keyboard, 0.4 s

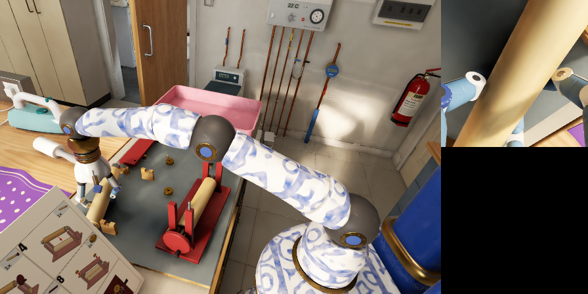R -301 582 501, 1 100 0, -100 1 0, 43, tips 0 -30 150, 25 16 147, -25 15 147. Base. Camera 621, 5 60 80, 100 -8 0

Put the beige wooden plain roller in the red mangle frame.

> r20 w11 q2 x15 index 4 10 3 middle -2 14 3
